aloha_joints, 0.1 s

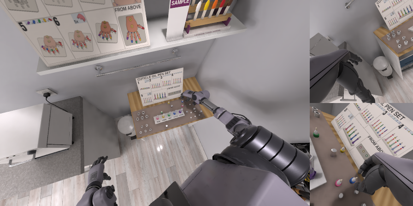R joints -13 38 76 60 -33 -30, 361 -526 66, 0 0 -100, 99 14 0, 25, tips 15 27 125, 22 67 125, 5 67 125, -11 40 66, -27 38 59. L joints -31 7 135 12 -68 -11, 300 259 229, 0 0 -100, -97 26 0, 96, tips 15 12 123, 26 -105 124, 5 -106 125, -16 -106 122, -40 -102 103. Torso joints 651. Base. Camera 206 -37 960, 31 -25 -92, -63 -78 0
[-0.539, 0.114, 2.364, 0.216, -1.185, -0.184, 1.00, 0.015, 0.012, 0.123, 0.026, -0.105, 0.124, 0.005, -0.106, 0.125, -0.016, -0.106, 0.122, -0.040, -0.102, 0.103, -0.224, 0.666, 1.335, 1.048, -0.568, -0.519, 0.27, 0.015, 0.027, 0.125, 0.022, 0.067, 0.125, 0.005, 0.067, 0.125, -0.011, 0.040, 0.066, -0.027, 0.038, 0.059, 0.651, 0.000, 0.000, 0.000]

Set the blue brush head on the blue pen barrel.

[-0.539, 0.113, 2.364, 0.216, -1.185, -0.184, 1.00, 0.015, 0.012, 0.123, 0.026, -0.105, 0.124, 0.005, -0.106, 0.125, -0.016, -0.106, 0.122, -0.040, -0.102, 0.103, -0.168, 0.616, 1.241, 1.072, -0.559, -0.615, 0.26, 0.015, 0.028, 0.125, 0.022, 0.067, 0.125, 0.005, 0.066, 0.125, -0.011, 0.040, 0.067, -0.027, 0.038, 0.059, 0.651, 0.000, 0.000, 0.000]
